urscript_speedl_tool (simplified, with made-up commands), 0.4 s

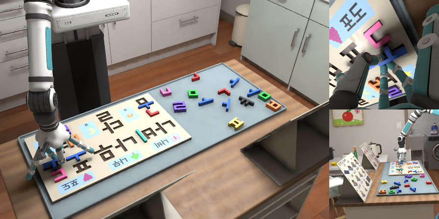R -345 854 750, 0 100 0, -55 0 84, 9, tips 0 -13 147, 108 -35 133, 7 11 147, -7 10 147, -105 -34 136. Base. Camera 1698, 1 65 76, 100 -1 0

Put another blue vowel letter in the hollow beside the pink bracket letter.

speedl(in_tool([0.002, 0.001, 0.004, 0.05, 0.01, -0.07]), a=5)
rq_move(255)
set_thumb([0.000, 0.000, 0.000])
set_index([0.000, 0.000, 0.000])
set_middle([0.000, 0.000, 0.000])
set_ring([0.000, 0.000, 0.000])
set_little([0.000, 0.000, 0.000])
set_base([0.000, 0.000, 0.000])
